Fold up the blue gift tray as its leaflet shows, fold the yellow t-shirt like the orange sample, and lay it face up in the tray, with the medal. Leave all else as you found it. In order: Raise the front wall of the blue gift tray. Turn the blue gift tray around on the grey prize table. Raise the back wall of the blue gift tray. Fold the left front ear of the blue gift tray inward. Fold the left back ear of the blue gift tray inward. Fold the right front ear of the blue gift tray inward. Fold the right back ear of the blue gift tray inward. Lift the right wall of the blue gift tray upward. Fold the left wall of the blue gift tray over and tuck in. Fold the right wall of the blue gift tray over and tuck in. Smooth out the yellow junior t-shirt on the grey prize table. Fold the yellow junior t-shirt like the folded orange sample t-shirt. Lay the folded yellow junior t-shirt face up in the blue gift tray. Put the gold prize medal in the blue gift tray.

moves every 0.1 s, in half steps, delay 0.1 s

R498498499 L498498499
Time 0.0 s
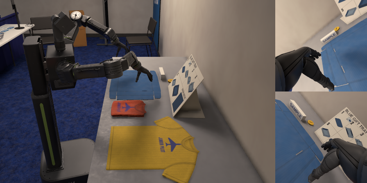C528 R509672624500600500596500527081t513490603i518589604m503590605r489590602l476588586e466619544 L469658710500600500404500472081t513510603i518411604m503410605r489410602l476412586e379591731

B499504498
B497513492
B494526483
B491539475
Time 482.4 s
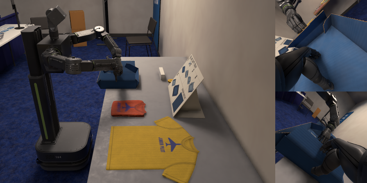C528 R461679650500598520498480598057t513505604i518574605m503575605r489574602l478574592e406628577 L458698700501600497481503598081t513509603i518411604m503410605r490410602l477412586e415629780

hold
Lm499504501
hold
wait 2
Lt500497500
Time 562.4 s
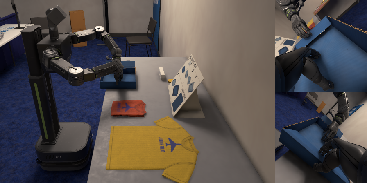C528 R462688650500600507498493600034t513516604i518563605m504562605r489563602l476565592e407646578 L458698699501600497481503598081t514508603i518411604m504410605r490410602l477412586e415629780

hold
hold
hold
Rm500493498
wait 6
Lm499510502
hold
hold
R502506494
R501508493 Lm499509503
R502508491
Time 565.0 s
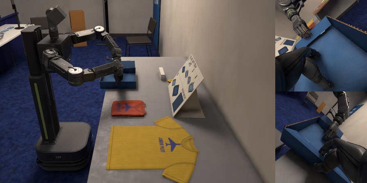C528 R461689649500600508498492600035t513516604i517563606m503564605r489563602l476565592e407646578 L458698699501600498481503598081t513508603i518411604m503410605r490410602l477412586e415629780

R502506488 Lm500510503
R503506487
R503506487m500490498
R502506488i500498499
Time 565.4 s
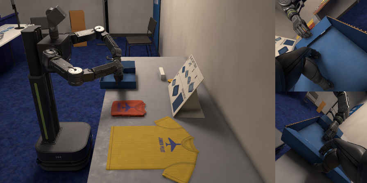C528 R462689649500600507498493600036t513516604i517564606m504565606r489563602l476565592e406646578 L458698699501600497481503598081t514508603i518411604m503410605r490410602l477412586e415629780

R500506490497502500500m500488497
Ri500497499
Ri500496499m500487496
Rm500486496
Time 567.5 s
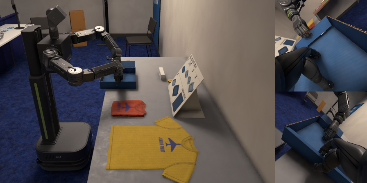C528 R462689648500600507499493600034t513516604i518562605m503563605r489563602l476565592e406646577 L458698700501600497481503598081t514508602i518411604m503410605r490410602l477412586e415629780

hold
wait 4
Ri500498500
Lm499512502
Rm501486496
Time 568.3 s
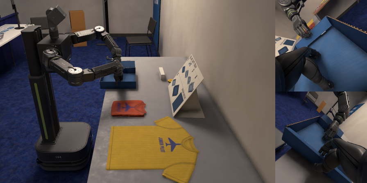C528 R462689648500600507498493600034t513516604i518562605m503562605r489563602l476565592e406646577 L458698700501600497481503598081t514508602i518411604m503410605r490410602l477412586e415629780

hold
hold
Ri500498500
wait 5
Rm500487495 Lt500498500
Ri499499499 Lm499512503
hold
Rm501487496
Ri500499500
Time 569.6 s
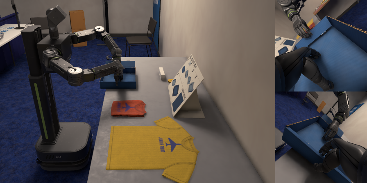C528 R462689648500600507498493600034t513516604i517562605m504562605r489563602l476565592e406646577 L458699699501600497481503598081t514509602i518411604m503410605r490410602l477412586e415629780

Lt499498501
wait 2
Ri501499500m500487496 L497522503
hold
R501506493t500505500i500501500m500496499r500495500l500495500
R501508496497502500500m500499500
R501510498t500505500m500499500l500495500
R502512501494500501500t500506499i500496500m500497500r500498499 Lt500498500
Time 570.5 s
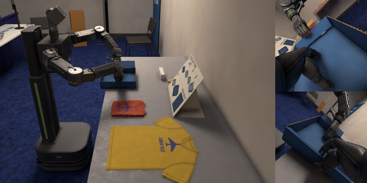C528 R462689648500600506499494600032t513519604i518564605m503563605r489561603l476561592e406646577 L458698699501600497481503598081t513508603i518411604m503410605r490410602l477412586e415629780

R502512501t500504499
R502514501493500502500
R502514501
Lm500512502
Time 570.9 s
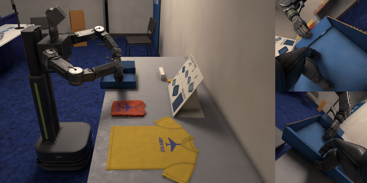C528 R462690649500600505498495600025t513524604i518562605m503563605r489560602l476559592e407646578 L457698699501600497481503598081t513508602i518411604m503410605r490410602l477412586e415629780

hold
hold
hold
hold
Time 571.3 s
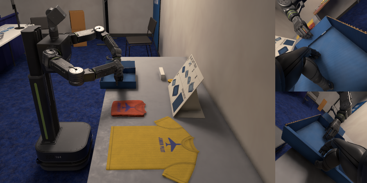C528 R462690649500600503499497600025t513525604i518561605m503562605r489559602l476559592e407646579 L458699699501600498481503598081t513509602i518411604m503410605r490410602l477412586e415629780

hold
Lm500511503
hold
R501508496497500500500 Lm501511503
R501510498494500501500
R501512498493500499500
R501514498493500499500
R500512497
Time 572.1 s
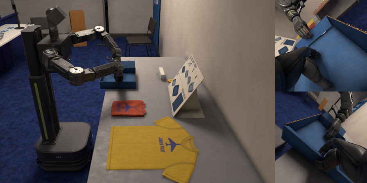C528 R462691649500600502498498600025t513525604i518561605m503562605r489559602l476559592e408646579 L458699699501600497481503598081t513508602i518411604m504410605r490410602l477412586e415629780

hold
hold
hold
hold
hold
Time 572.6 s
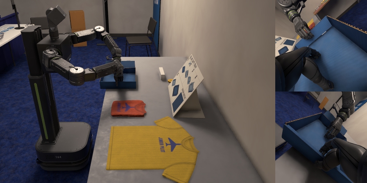C528 R462692649500600500498500600025t513525604i518562605m503562605r489559602l476559592e408646579 L458699699501600497481503598081t513508602i518411604m504410605r490410602l477412586e415629780

hold
hold
hold
hold
Lm500512502
hold
hold
hold
Lm500512503
hold
L497524503
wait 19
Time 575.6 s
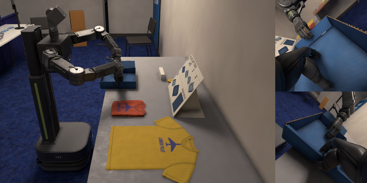C528 R462692649500600500498500600025t513525604i518562605m503562605r489559602l476559592e408646579 L458699699501600497481503598081t513508602i518411604m503410605r490410602l477412586e415629780

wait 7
Lm499512503
hold
hold
Lm500512503
R503506497
R503508497
R501508496
R501510496
R501510496497500500500
hold
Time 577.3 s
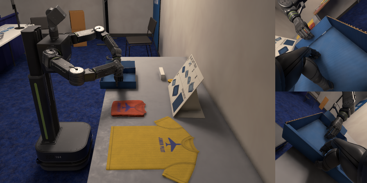C528 R462692649500600500498500600025t513525604i518562605m503562605r489560602l476559592e408646579 L458698699501600497481503598081t513508602i518411604m503410605r490410602l477412586e415629780

R501508496
R501508496499500502500
hold
R501506496r501500500
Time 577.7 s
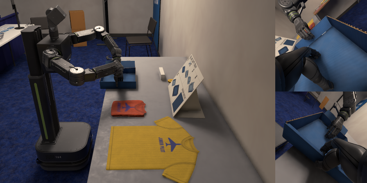C528 R462693649500600499498501600025t513525604i518562605m503562605r489560602l476559592e408646579 L458698699501600497481503598081t513508602i518411604m503410605r490410602l477412586e415629780

hold
hold
hold
hold
hold
hold
hold
hold
hold
hold
hold
hold
hold
hold
Lm500512502
hold
hold
hold
hold
hold
Lm500512503
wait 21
Lm501512503
hold
hold
hold
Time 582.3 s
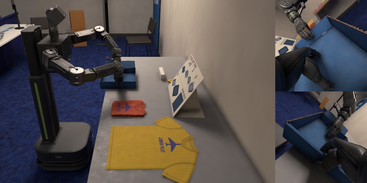C528 R461693649500600499498501600025t513525603i518562605m503562605r490560602l476559592e408646579 L458699699501600497480503598081t513509602i518411604m504410605r490410602l477412586e415629780

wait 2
R502504494 Lm500512503
R502506491t500499500r499500500l501501500
Rt500496501i500499500m500499500r500501500l501502500
R502508491t500494501l500504500
R503508490t500494501i500499500
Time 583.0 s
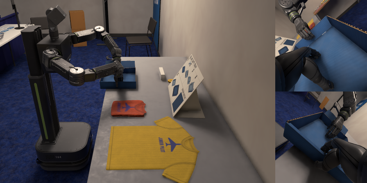C528 R462693648500600499498501600029t513521604i518563605m503563605r490562602l477561592e408646579 L458699699501600497481503598081t513508602i518411604m503410605r490410602l477412586e415629780

R502508488i500498500l500502500
R502508488
R502508488i500496500m500497500r499499501 Lm500512503
R502508491500502500500m500496500
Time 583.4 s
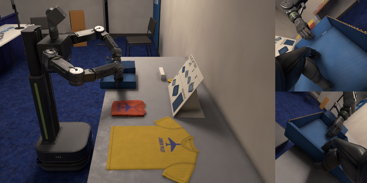C528 R462693647500600500498500600034t513518605i518565606m503564605r490563602l477563592e407647579 L458698700501600497481503598081t513508602i518411604m503410605r490410602l477412586e415629780

R502508491i500494500m500495500 L499524502
Ri500493499m500494499r500497500
Rm500493499 Lm500513503
Ri500492499m500492499r501496499
Ri500492499m500492499
Ri500491499r500496499
Rm500492499r500496499
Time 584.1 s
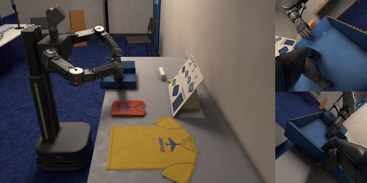C528 R462693648500600500498500600033t513518605i518563606m503563606r489562602l477563592e407647578 L458698700501600497481503598081t513508602i518411604m503410605r490410602l477412586e415629780

Ri499491499m500491499r500496499 Lm500513502
Ri499490498m500491498
R502508488
R502510486497500500500i500490498r500496499
R503510484m500491498
R504510483i500490498 Lm500514502
R503510481i500489498m501490497
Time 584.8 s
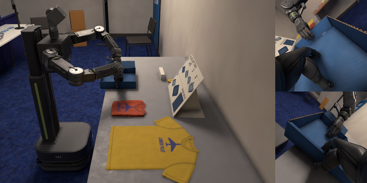C528 R462694647500600500498500600033t513518605i518563605m503563606r489562602l477563592e407647578 L458699699501600498481502598081t513508602i518411604m504409605r490410602l477412586e415629780

hold
R503510481i500488498m500489497r501496500
R503510481
R503510481i499487498r501495500 Lt499500500
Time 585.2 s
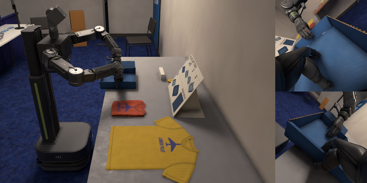C528 R462694647500600500498500600033t513518605i518563605m503563605r490562602l477563592e407647578 L458699699501600498481502598081t513506603i518411604m504409605r490410602l477412586e416629779

R503512481m500488497 Lm500515502
R503512481
Ri500486497m501487497 Lm499516503
Ri500485497r500494499
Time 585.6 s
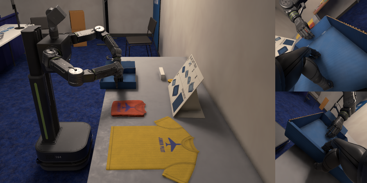C528 R462694646500600501498499600033t513518605i518563606m504563605r490562603l477563592e407647578 L458698699501600498481502598081t513506603i518411604m503409605r490410602l477412586e416629779

Rm501486497 Lm500517503
Ri500484497r500494498
hold
Rm500486496 Lm500518502
Ri499485496m500486496 Lt500501500
hold
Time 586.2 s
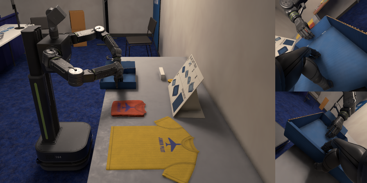C528 R462694646500600501498499600031t513518605i518561605m504562605r490561602l477563592e406647578 L458698699501600498481502598081t513506602i518411604m504409605r490410602l477412586e416629779

Ri499485496 Lm499519502
hold
Rr500497500 Lm499520502
hold
Lm500520502
hold
Lm500521502
Ri499485497r500497500
hold
Rr500498500
Rm500486496 Lm500522501
Lt501501500
Rr500498499
hold
Ri500484496 Lm500520502
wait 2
Ri499484496m500486495 Lm500519502
Rr500499500
hold
Lm500519502
Lm500518503
Ri500484496m501486496
Rr501499500 Lt501501500
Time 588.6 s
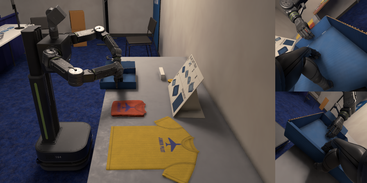C528 R461694646500600501497499600031t513518605i517561605m503561605r489561602l477563592e406647578 L458698699501600498481502598081t513506602i518411604m503411605r490410602l477412586e415629779

hold
hold
Lm500518502
Lm500517502
Ri500484496
hold
Rr499500500
hold
Lt502501500
Lm500516502
hold
Ri499484496r500499501
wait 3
Rr501499499 Lm500515502
hold
hold
Lm499515502
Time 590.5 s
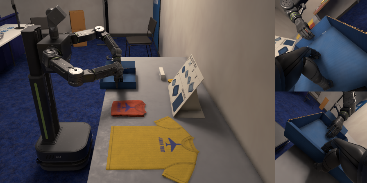C528 R462694646500600501498499600031t513518605i518561605m503561605r489562602l477563592e406647578 L458698699501600498481503598081t514505602i518411604m503411605r490410602l477412586e415629779

hold
hold
hold
Rr499500500 Lm499514502
hold
hold
Rm501485496
hold
hold
Rr501499499
Rr501499500
Lm500513501
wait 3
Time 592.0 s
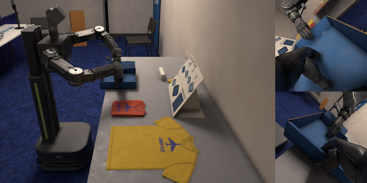C528 R462694646500600501498499600031t513518605i518561605m504561605r490562602l477563592e406647578 L458698699501600498481502598081t514505602i518411604m503411605r490410602l477412586e416629779

Rr499500500 Lm499513502
hold
Lm499513503
hold
Lt503502500
Rm500486495
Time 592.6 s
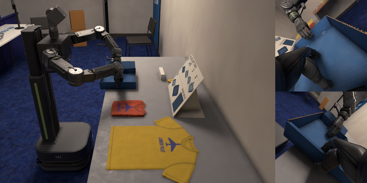C528 R462694646500600501498499600031t513518605i518561605m504561605r489562602l477563592e406647578 L458698699501600498481502598081t514505602i518411604m503410605r490410602l477412586e416629779

hold
Rr501500500
hold
hold
hold
hold
Rm500487496 Lm500514503
hold
Ri499485496
Rm500487496 Lt502502500
hold
hold
hold
hold
Ri500486497 Lm499514502
hold
hold
Ri500486497m500488496
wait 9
Rm501488497
hold
hold
R502510488t500503500i500492499m500493499r500497500l500497500
R502512491496502502500t500507499i500494499m500496499r500494500l500494500
R502512494t501516496i500490498m500495499r500494499
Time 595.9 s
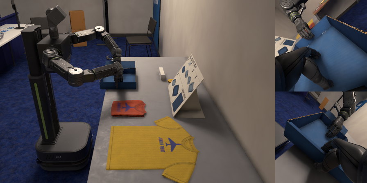C528 R462694646500600500498500600031t513518605i518561605m503561605r490562602l477563592e406647578 L458698699501600498481502598081t514505603i518411604m503410605r490410602l477412586e415629779

R501512498t502523492i499486496m500492498r500496499
R503512500t502517494i499487497m500493499r500496499
R501514498497502500500t500506498i499490498m500495499
R501516498t500502499i500493499m500497499r500498500
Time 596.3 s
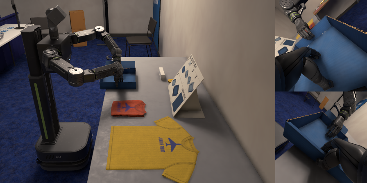C528 R462694647500600500498500600017t514531602i517560605m503560605r490560602l477557592e407647578 L458698699501600498481502598081t514506602i518411604m503411605r490410602l477412586e415629779

R503518500t500501500i500494500m500497500 Lm500512502
R503520500t500501500i500496500m500499500r500499500
R501520498
R501518498t500501499i500496499m500499500r500499500 Lm499511502
